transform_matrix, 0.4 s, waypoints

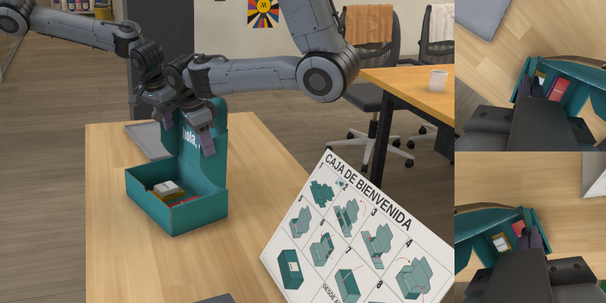R 212 -79 201, 21 -20 -96, -67 -74 0, 7. L 312 107 201, 27 -6 -96, -26 -97 -1, 7. Base. Camera -766 -605 706, 82 40 -42, 44 -90 2
right matrix: 0.712 -0.669 0.211 0.212 -0.640 -0.743 -0.196 -0.079 0.288 0.005 -0.958 0.201; gripper: 0.007
left matrix: 0.926 -0.261 0.274 0.312 -0.254 -0.965 -0.063 0.107 0.281 -0.011 -0.960 0.201; gripper: 0.007
base: 0.000 0.000 0.000

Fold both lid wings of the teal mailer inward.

right matrix: 0.866 -0.429 0.258 0.205 -0.411 -0.904 -0.121 -0.091 0.285 -0.001 -0.958 0.201; gripper: 0.000
left matrix: 0.820 -0.521 0.239 0.318 -0.500 -0.854 -0.144 0.119 0.279 -0.001 -0.960 0.201; gripper: 0.000
